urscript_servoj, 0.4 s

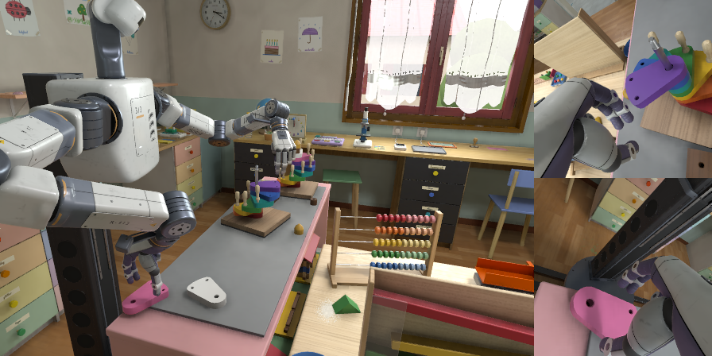R joints 82 86 -114 130 106 -77 -111, 220 -314 853, 0 0 -100, -84 54 0, 67, tips 15 6 124, 24 88 126, 7 88 126, -10 40 66, -21 39 59. L joints 49 47 -37 102 88 -84 -35, 520 193 976, 0 0 -100, -25 97 0, 22, tips 15 -28 124, 24 -65 125, 6 -65 125, -10 -41 66, -22 -39 60. Torso joints 695. Base. Camera 513 -939 1322, -3 95 -32, 100 3 1
servoj([1.4331, 1.5021, -1.9864, 2.2690, 1.8434, -1.3408, -1.9368]) # right
rq_move(76) # right
set_thumb([0.015, 0.006, 0.124]) # right
set_index([0.024, 0.088, 0.126]) # right
set_middle([0.007, 0.088, 0.126]) # right
set_ring([-0.010, 0.040, 0.066]) # right
set_little([-0.021, 0.039, 0.059]) # right
servoj([0.8511, 0.8125, -0.6383, 1.7857, 1.5342, -1.4653, -0.6030]) # left
rq_move(198) # left
set_thumb([0.015, -0.028, 0.124]) # left
set_index([0.024, -0.065, 0.125]) # left
set_middle([0.006, -0.065, 0.125]) # left
set_ring([-0.010, -0.041, 0.066]) # left
set_little([-0.022, -0.039, 0.060]) # left
set_torso([0.695])
set_base([0.000, 0.000, 0.0000])

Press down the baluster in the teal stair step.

servoj([1.4329, 1.5034, -1.9867, 2.2692, 1.8434, -1.3400, -1.9384]) # right
set_index([0.023, 0.088, 0.125]) # right
set_middle([0.007, 0.089, 0.126]) # right
servoj([0.9425, 0.6069, -0.7542, 1.8811, 1.3774, -1.4699, -0.3222]) # left
set_little([-0.021, -0.040, 0.059]) # left
set_base([0.000, 0.000, -0.0001])
